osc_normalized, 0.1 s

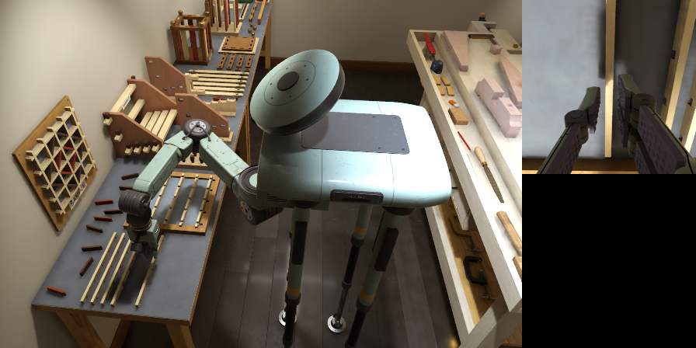R 588 100 58, 0 0 -100, 100 1 0, 17. Base. Camera 128 834 1133, 8 -73 -68, -99 -11 -1

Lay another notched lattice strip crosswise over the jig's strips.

[-0.001, -0.002, -0.008, 0.000, 0.000, 0.000, 0.71, 0.000, 0.000, 0.000]
